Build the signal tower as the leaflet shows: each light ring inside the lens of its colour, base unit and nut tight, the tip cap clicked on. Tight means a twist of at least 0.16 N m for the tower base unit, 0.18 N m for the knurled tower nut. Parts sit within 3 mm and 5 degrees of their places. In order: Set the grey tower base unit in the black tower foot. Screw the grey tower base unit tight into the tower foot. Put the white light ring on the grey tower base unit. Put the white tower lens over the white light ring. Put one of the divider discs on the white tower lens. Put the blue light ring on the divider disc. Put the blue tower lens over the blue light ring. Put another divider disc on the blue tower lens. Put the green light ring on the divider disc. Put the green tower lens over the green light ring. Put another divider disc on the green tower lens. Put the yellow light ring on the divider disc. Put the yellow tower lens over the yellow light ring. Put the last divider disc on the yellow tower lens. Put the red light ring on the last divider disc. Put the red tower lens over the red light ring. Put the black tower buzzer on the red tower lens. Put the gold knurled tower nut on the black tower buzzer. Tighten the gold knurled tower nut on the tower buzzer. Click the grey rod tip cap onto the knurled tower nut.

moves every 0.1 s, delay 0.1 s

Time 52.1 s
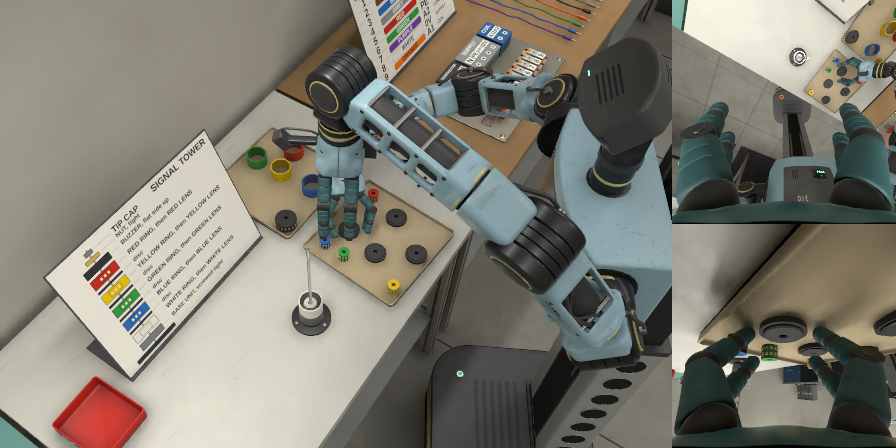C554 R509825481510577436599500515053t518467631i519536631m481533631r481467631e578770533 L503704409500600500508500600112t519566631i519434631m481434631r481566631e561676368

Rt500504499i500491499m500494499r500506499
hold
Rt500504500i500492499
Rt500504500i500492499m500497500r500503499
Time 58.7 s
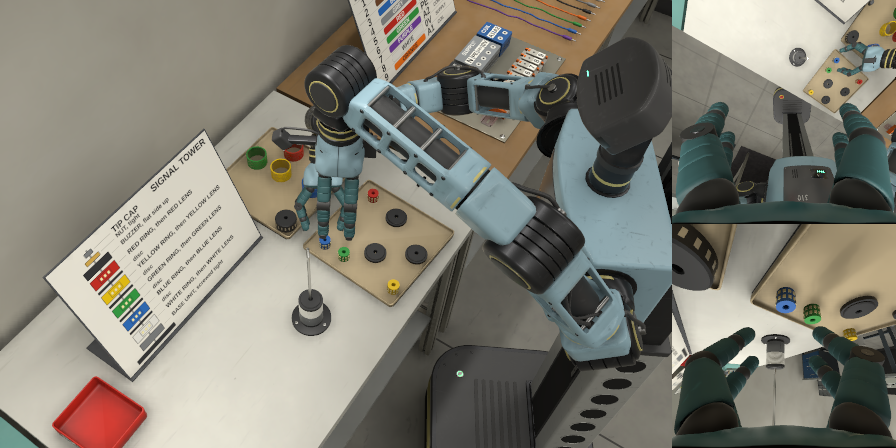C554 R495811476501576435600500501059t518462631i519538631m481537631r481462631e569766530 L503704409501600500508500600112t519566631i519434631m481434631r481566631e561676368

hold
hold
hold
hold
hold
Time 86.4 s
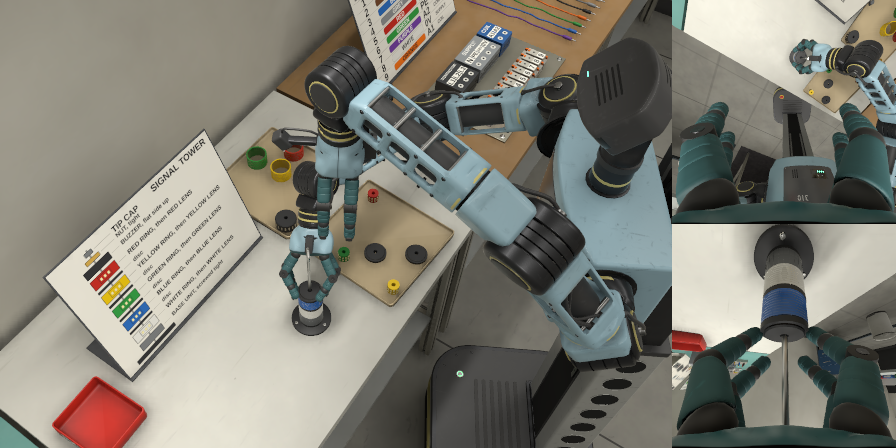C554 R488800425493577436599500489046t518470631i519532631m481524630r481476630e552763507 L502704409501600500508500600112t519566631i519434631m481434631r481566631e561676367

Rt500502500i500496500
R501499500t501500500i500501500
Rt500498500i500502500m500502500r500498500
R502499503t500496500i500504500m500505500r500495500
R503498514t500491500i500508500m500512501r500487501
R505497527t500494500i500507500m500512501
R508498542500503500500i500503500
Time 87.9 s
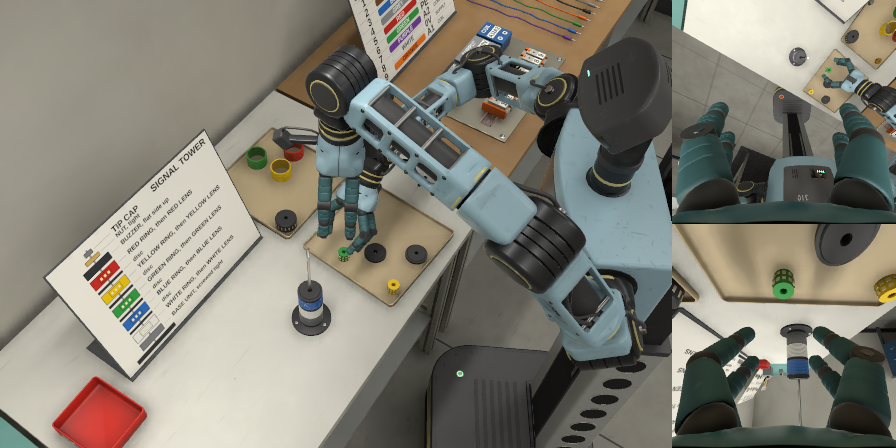C554 R506810465459576450577500436060t519462631i519538631m481537631r481463631e586761543 L503704409501600500508500600112t519566631i519434631m481434631r481566631e561676368

R510506510
R504502503500503500500
hold
hold
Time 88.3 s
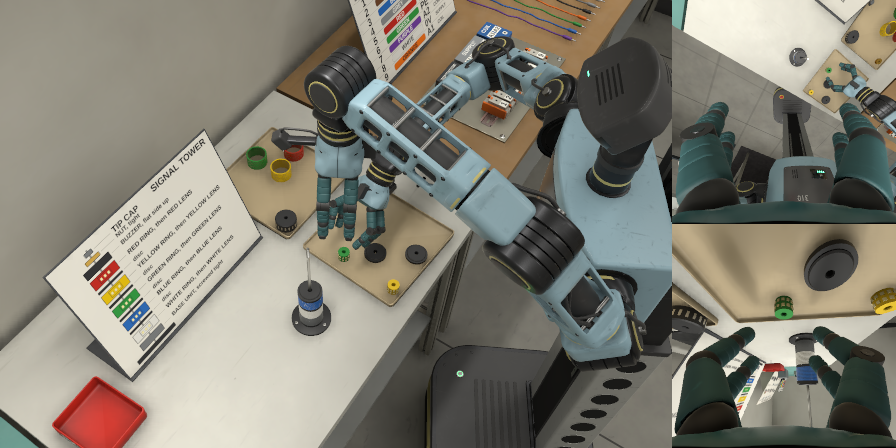C554 R508812468455576453572500431060t519462631i519538631m481537631r481463631e590760544 L502704409501600500508500600112t519566631i519434631m481434631r481566631e561676368

hold
R496507493t500512500i500488500m500489500r500511500
R490514488
R488521486t500501499i500498499m500497499r500503499
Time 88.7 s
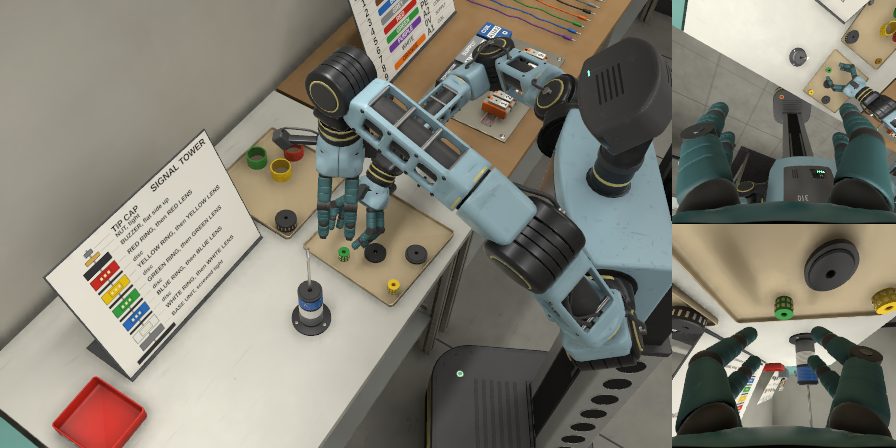C554 R507813467456576453572500431044t519471632i519531632m481530632r481469631e588762543 L503704409500600500508500600112t519566631i519434631m481434631r481566631e561676368

R490524488t500505498i500491498m500491498r500509498
R494524491t500503499i500496499m500497499r500503499
R498521495t500508499i500491499m500492499r500508499
R499514497501501500500
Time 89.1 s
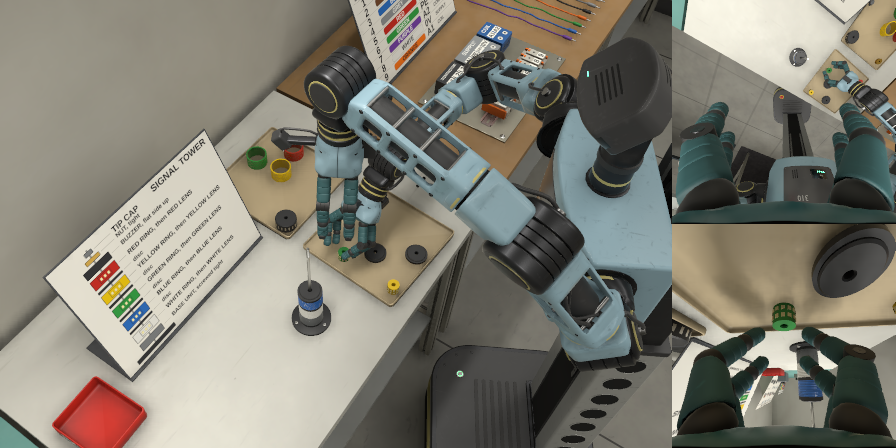C554 R504821464456576453572500431034t519475630i519525630m481525630r481475630e586767539 L502704409501600500508500600112t519566631i519434631m481434631r481566631e561676368

Rt500500501i500498500m500498500r500501500
Rt500497501i500503501m500503501r500497501
Ri500504501
hold
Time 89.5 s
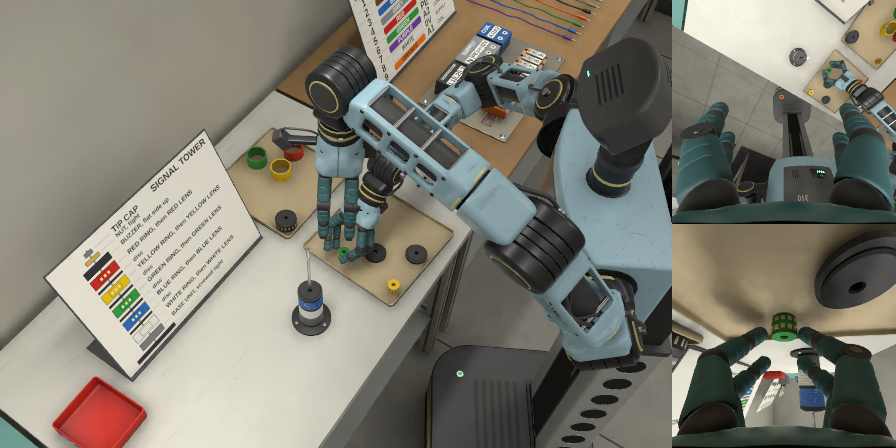C554 R504823464455577454572500430034t519474631i519525631m481525631r481475631e585768539 L502704409501600500508500600112t519566631i519434631m481434631r481566631e561676368

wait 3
R501499499
hold
hold
Rt500511500i500488500m500488500r500511500
R501498499
Ri500492500m500492500r500508500
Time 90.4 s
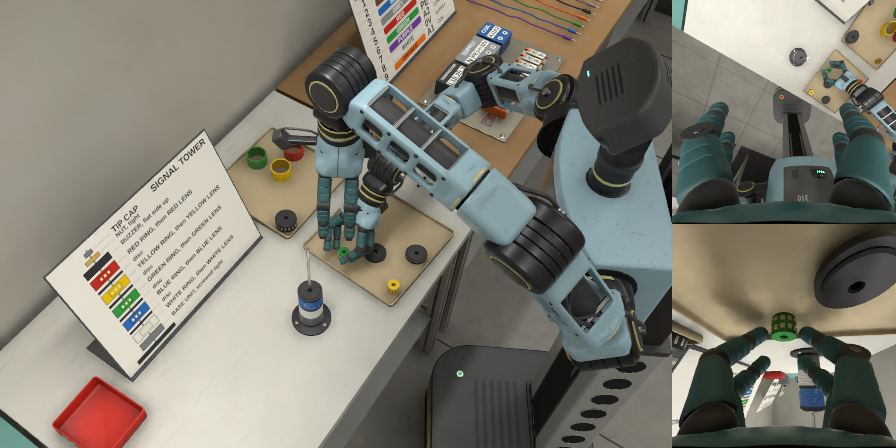C554 R504823463455577454572500430022t519481631i519519631m481518631r481481631e585768539 L503704409501600500508500600112t519566631i519434631m481434631r481566631e561676368

Rt500502499i500495498m500496498r500504499
Rt500502498i500493497m500497498r500503498
Rt500506498i500490497m500494498r500506498
hold
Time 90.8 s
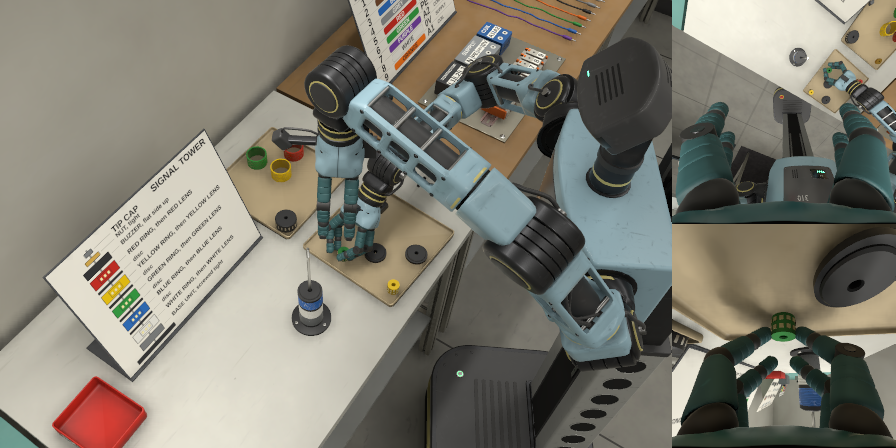C554 R504823463455577454572500430021t519481631i519518631m481513629r481486630e585768539 L503704409501600500508500600112t519566631i519434631m481434631r481566631e561676368

R501498499i500492498
R501487499
R501473499
R500456497500499500500
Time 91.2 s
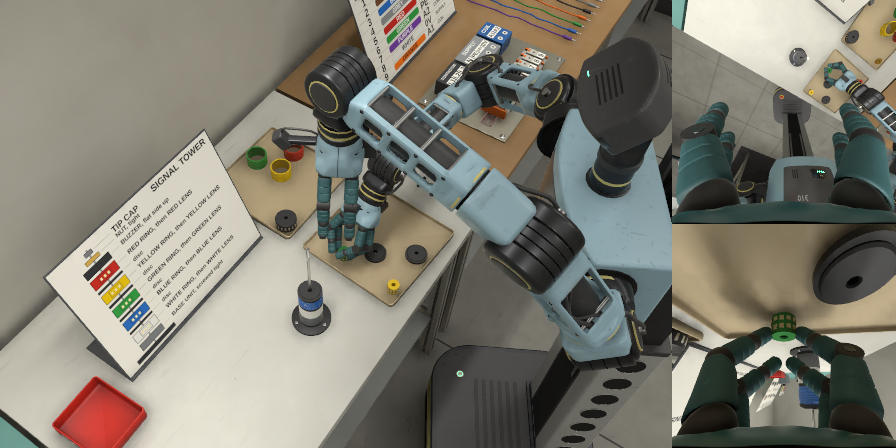C554 R504820463455577454572500430021t519482631i519519631m481509629r481490629e585767539 L502704409501600500508500600112t519566631i519434631m481434631r481566631e561676368

R498443493
R494433483500497500500
R489427474500496500500
R486424467500495500500
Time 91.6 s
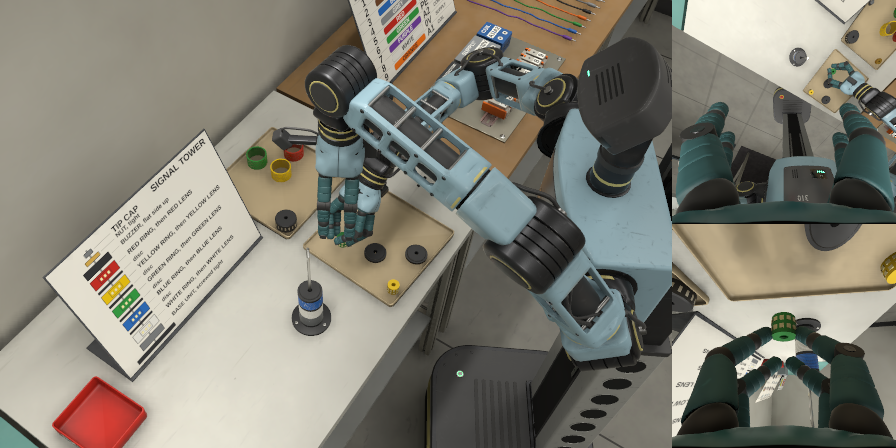C554 R502800460456577453573500432021t519482631i519519631m481509629r481490629e580763539 L503704409500600500508500600112t519566631i519434631m481434631r481566631e561676368

R485423463500494500500
R484422462500494500500
R484422461500494500500
R484424460500495500500
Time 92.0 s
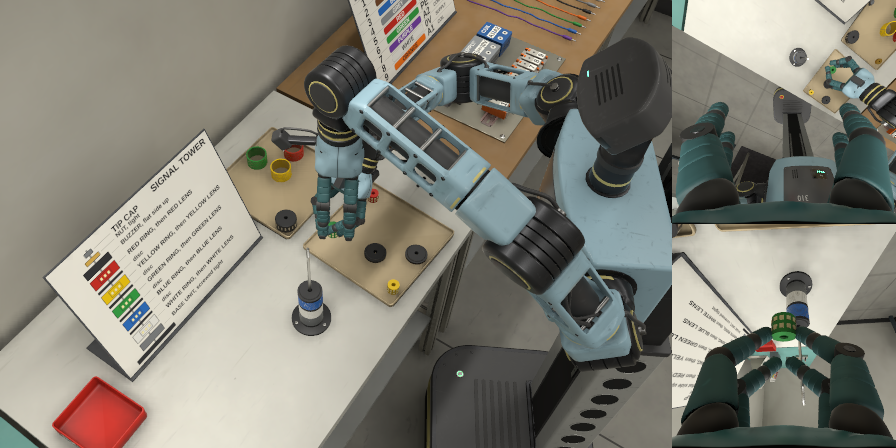C554 R497776448460577450577500437021t519482631i519519631m481509629r481490629e565759531 L502704409500600500508500600112t519566631i519434631m481434631r481566631e561676368

R484429459500495501500
R483445456500496501500
R483464455
R484483458
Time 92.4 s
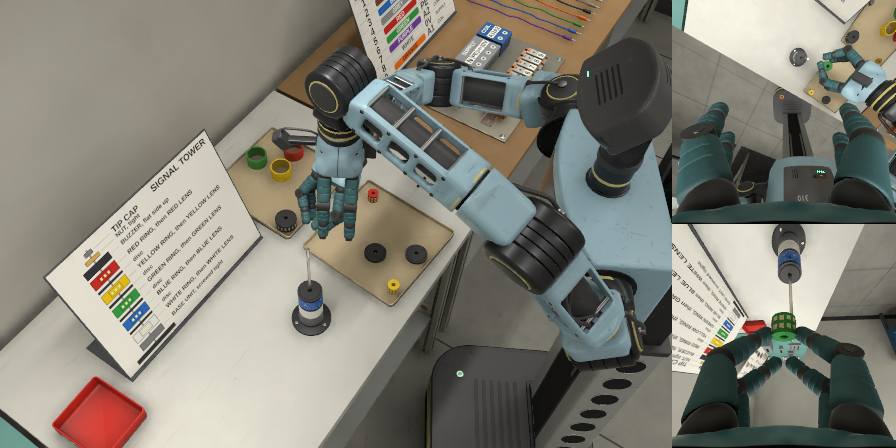C554 R491757435462577449580500441021t519482631i519519631m481509629r481490629e551750517 L502704409500600500508500600112t519566631i519434631m481434631r481566631e561676368

R486494464
R491499477499500501500
R496501488
hold
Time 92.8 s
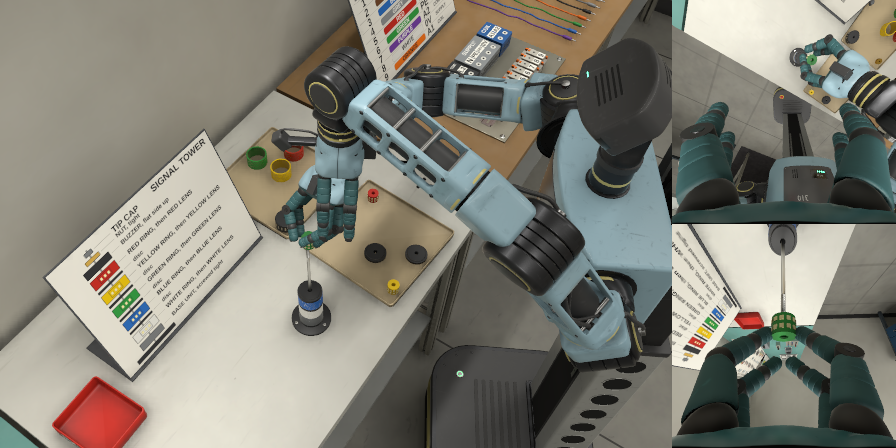C554 R487755425462577448581500441021t519482631i519519631m481509629r481490629e547748509 L502704409501600500508500600112t519566631i519434631m481434631r481566631e561676368

hold
hold
hold
hold
R500504500
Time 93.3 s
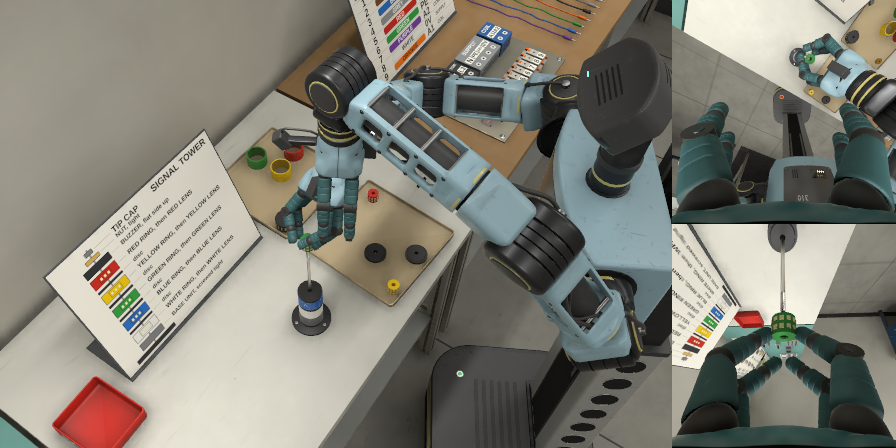C554 R487755425462576448581500441021t519482631i519519631m481509629r481490629e547748509 L502704409501600500508500600112t519566631i519434631m481434631r481566631e561676368

R500509500
R501515500
R501521500
R501534500
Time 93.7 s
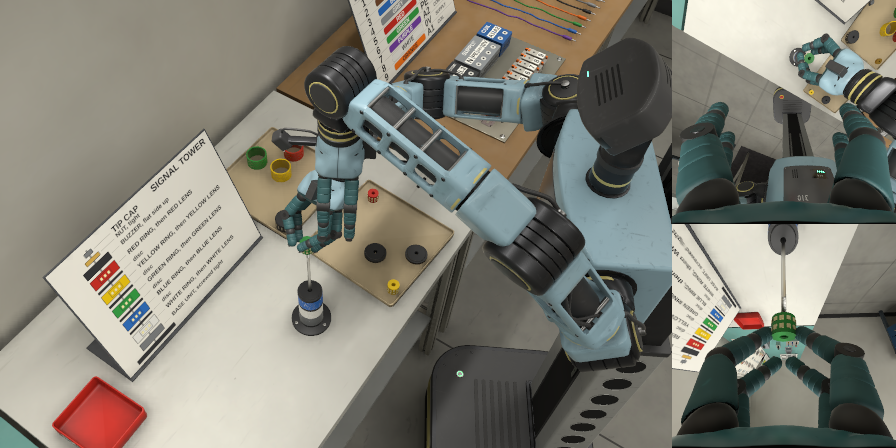C554 R487759425462576448581500441021t519482631i519519631m481509629r481490629e548750510 L502704409501600500508500600112t519566631i519434631m481434631r481566631e561676368

R501547500
R502558501
R502563500
R502564500
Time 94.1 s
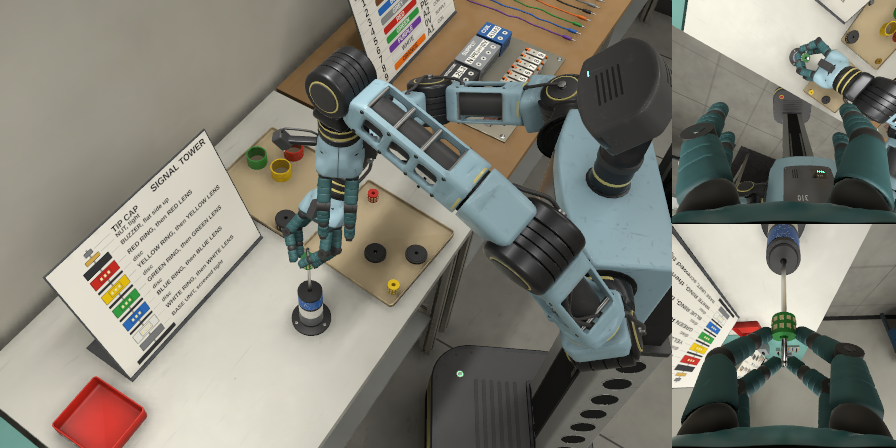C554 R487776425462576448581500441021t519482631i519519631m481509629r481490629e551758512 L503704409501600500508500600112t519566631i519434631m481434631r481566631e561676368

R501560500e512521503
R501547500
R502533500
R502518500
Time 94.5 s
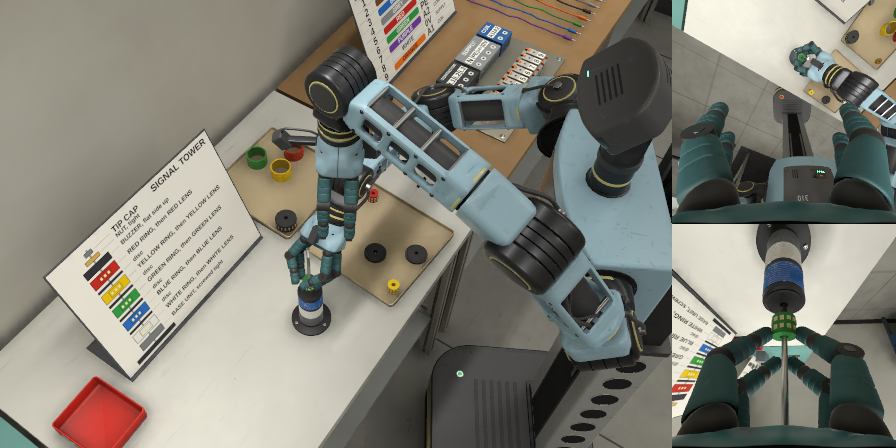C554 R487793425462576448581500441021t519482631i519519631m481509629r481490629e555764513 L503704409501600500508500600112t519566631i519434631m481434631r481566631e561676367

hold
R501503500
hold
R501500500
hold
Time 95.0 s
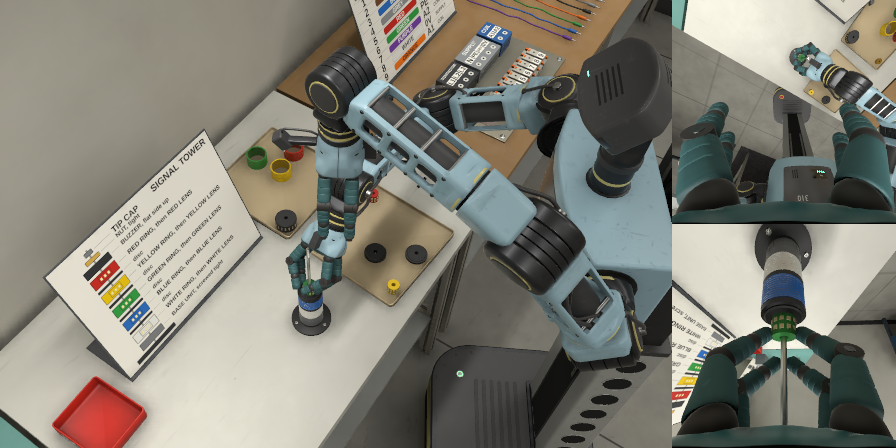C554 R487795425462576448581500441022t519481631i519519632m481509629r481490629e555765513 L502704409501600500508500600112t519566631i519434631m481434631r481566631e561676367

Rt500503499i500495499
R501499500t501500500i500499500
Rt500498500i500502500m500502500r500498500
Rt500496500i500504500m500505500r500495500
R505499506t500490500i500510499m500515501r500486501
R512499515t500481500i500519499m500525502r500476502
R518499527500501500500t500485500i500515500m500522502r500478502
R522500538500503500500i500510500m500515501
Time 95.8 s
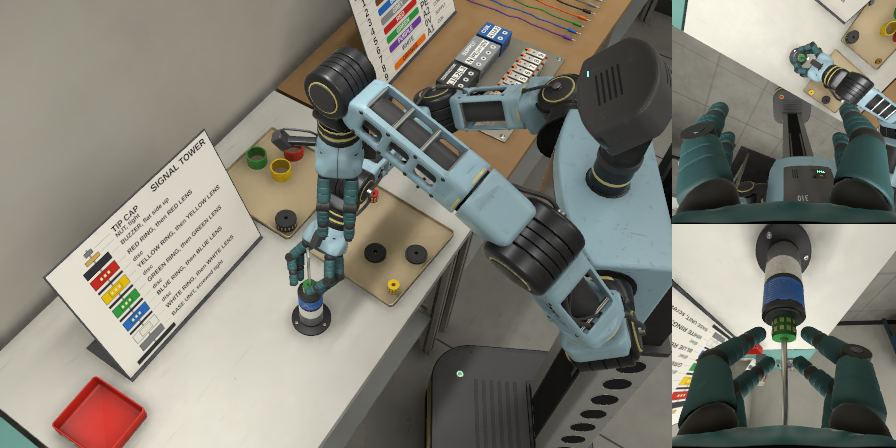C554 R489795428462576448581500441049t519467631i519532631m481526631r481473631e558765517 L502704409501600500508500600112t519566631i519434631m481434631r481566631e561676367

R516503551500508500500m500508500
R502507562500515500500r500496500
R487510571500522500500r500498500
R476513576501527499500
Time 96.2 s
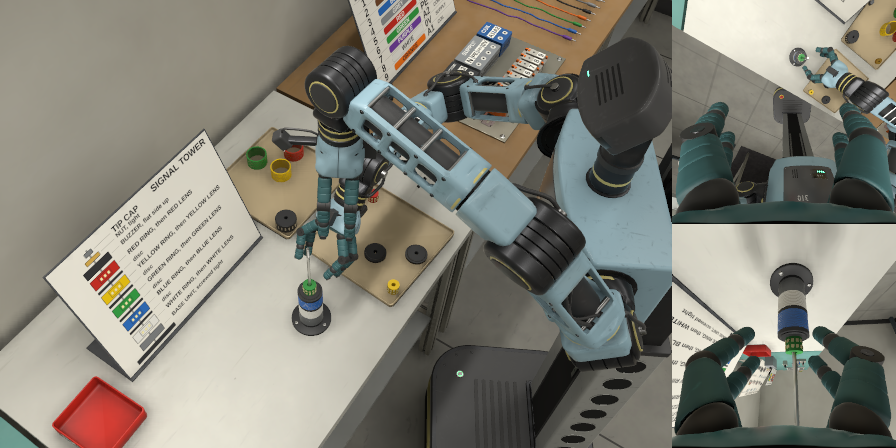C554 R492796444456576452574500433060t519462631i519538631m481537631r481463631e567765529 L503704409501600500508500600112t519566631i519434631m481434631r481566631e561676367

R471514578501530499500
R469514579501532500500
R468513579501532500500e513495513
R467513579501532501500e509496509
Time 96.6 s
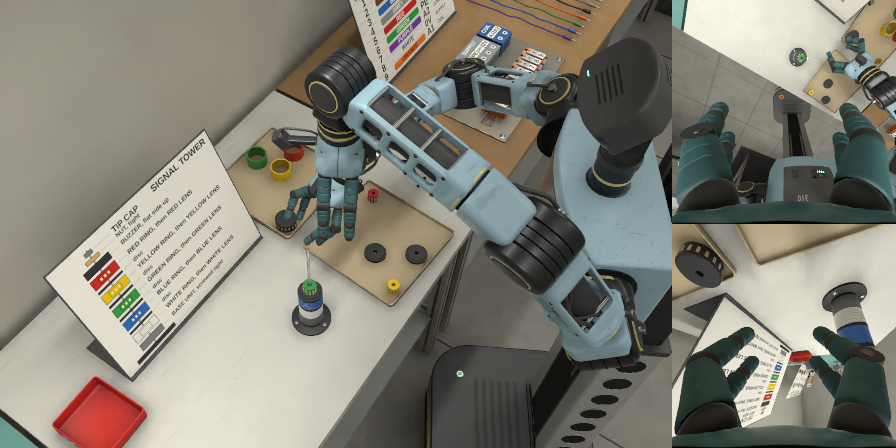C554 R482800469444577468549500413060t519462631i519538631m481538631r481462631e574764535 L502704409501600500508500600112t519566631i519434631m481434631r481566631e561676367

R467513579500532500500e503497504
R467514580501533500500
R468513580501533500500
R468513579501533501500
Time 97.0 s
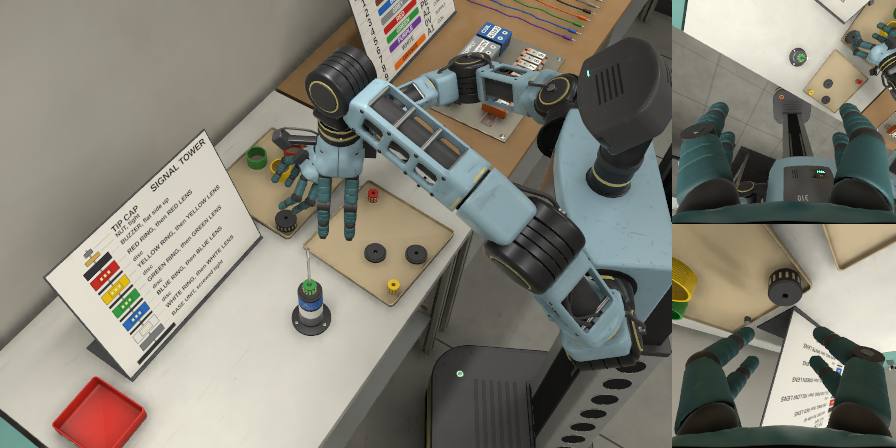C554 R471805496437577489516499401060t519462631i519538631m481538631r481462631e574763536 L503704409500600500508500600112t519566631i519434631m481434631r481566631e561676368

R469513578501532501500
R469513576501532501500
R473511568501528500500
R479509555501523500500
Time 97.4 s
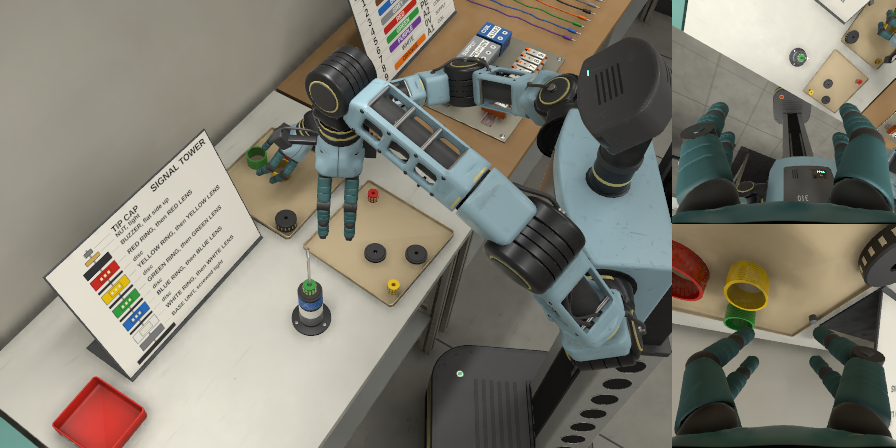C554 R461809521437577512481499402060t519462631i519538631m481538631r481462631e570764531 L503704409500600500508500600112t519566631i519434631m481434631r481566631e561676367

R486505537501516501500
R493503520501510501500
hold
hold
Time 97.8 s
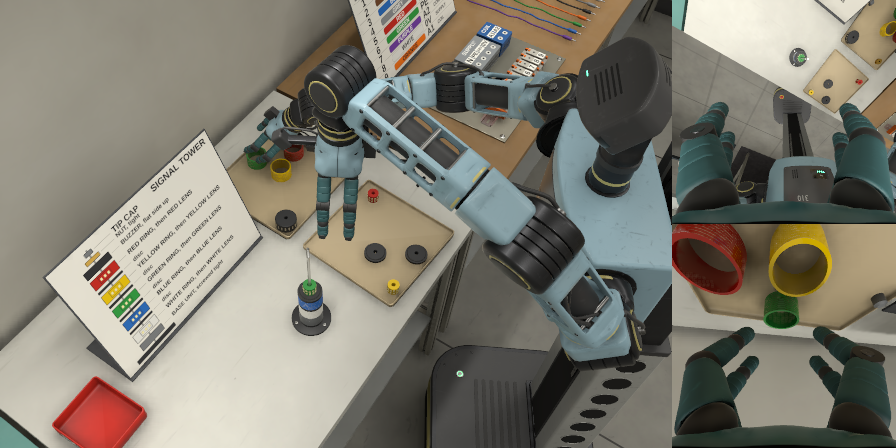C554 R456812534440577523464500407060t519462631i519538631m481538631r481462631e566764528 L502704409500600500508500600112t519566631i519434631m481434631r481566631e561676367

hold
hold
R493505501
R486511504
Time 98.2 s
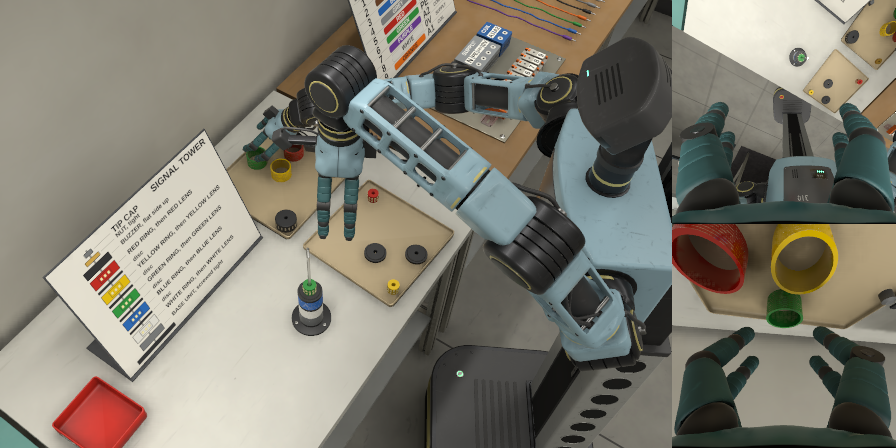C554 R456812534440577524463500407060t519462631i519538631m481538631r481462631e565764528 L503704409501600500508500600112t519566631i519434631m481434631r481566631e561676367

R484518505
R486521504
R492522502
R496519501
